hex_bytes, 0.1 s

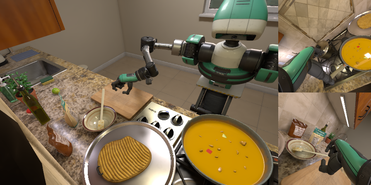R -154 502 641, -52 85 -10, -85 -52 -1, 16, tips 17 25 106, 17 69 107, 6 43 74, -10 40 66, -22 39 59. L 481 260 276, 0 100 0, 61 0 79, 96, tips 15 12 123, 21 -106 124, 4 -106 125, -13 -107 122, -28 -104 102. Camera 644, -5 62 78, 100 8 0

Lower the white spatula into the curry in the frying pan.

7608D78817DA7F8821D42800800800800800800800800800800800800800800800800800800800800800000800800800800800800800800800800800800800800800
